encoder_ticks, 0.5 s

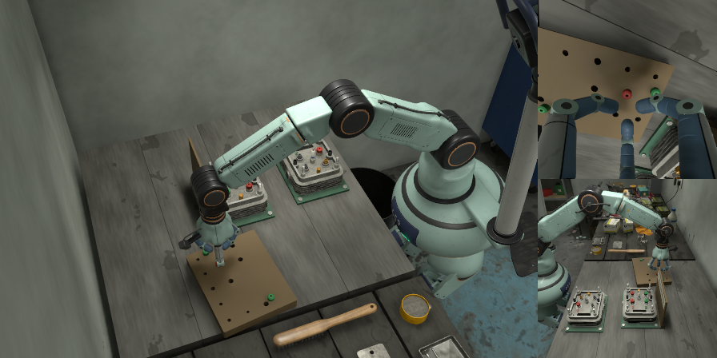R joints -1 43 66 0 63 99, 605 12 76, -2 0 -100, -14 -99 0, 26, tips 0 -22 132, 18 11 133, -18 10 133. Torso joints 238. Base. Camera 791 884 1287, -24 -64 -73, -94 34 1
2036,2539,2795,2046,2763,3178,26,0,-22,132,18,11,133,-18,10,133,238,0,0,2048

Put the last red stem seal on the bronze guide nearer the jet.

2036,2558,2800,2048,2733,3178,26,0,-21,133,18,10,133,-18,10,133,238,0,0,2048
